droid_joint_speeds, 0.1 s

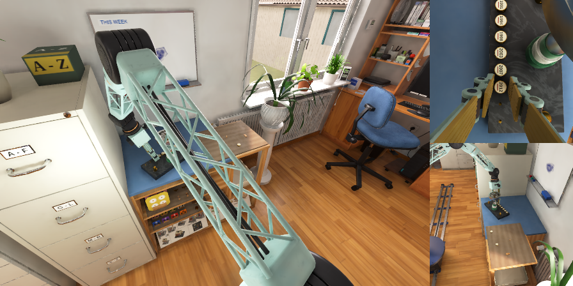R joints -8 58 80 -25 44 -74, 963 33 59, 5 -29 -96, -98 -18 0, 29. Torso joints 174. Base. Camera 53 164 817, 67 -42 -62, -54 -84 0

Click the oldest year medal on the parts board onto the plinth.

[0.00, -0.06, 0.00, 0.03, 0.06, -0.04, 0.83, 0.000, 0.000, 0.000, 0.00]
